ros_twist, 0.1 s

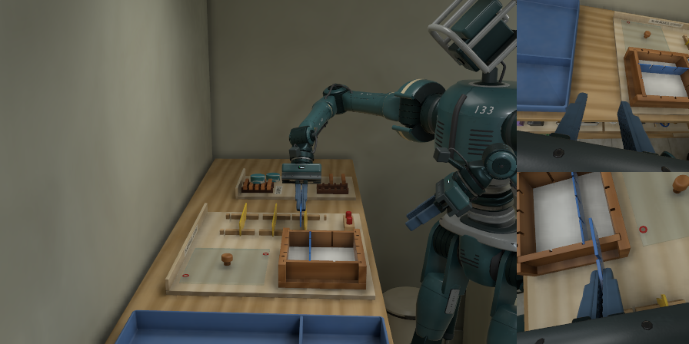R 411 -300 122, 35 44 -82, 78 -62 0, 3. L 489 185 240, 50 -57 -65, -75 -66 0, 40. Base. Camera 1451 1065 702, -53 -80 -27, -83 55 -2

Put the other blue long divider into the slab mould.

right_twist: {linear: {x: 0.058, y: 0.218, z: 0.020}, angular: {x: 0.00, y: 0.00, z: 0.00}}
right_gripper: {position: 0.000}
left_twist: {linear: {x: 0.000, y: 0.000, z: 0.000}, angular: {x: 0.00, y: 0.00, z: 0.00}}
left_gripper: {position: 0.040}
cmd_vel: {linear: {x: 0.000, y: 0.000}, angular: {z: 0.00}}
